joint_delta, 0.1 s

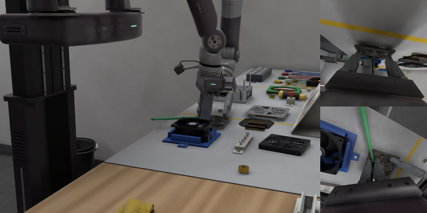R joints -37 55 33 69 16 26 -10, 375 83 857, -11 7 -99, -52 84 12, 11. L joints 18 81 -4 105 -106 -45 -3, 385 135 854, -1 -71 -70, 100 -2 0, 71. Torso joints 832. Base. Camera 722 -1064 1163, -38 89 -23, 92 39 0

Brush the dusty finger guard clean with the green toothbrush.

R498475525531519475482489 L496507502495511508491501 T499 B500500500
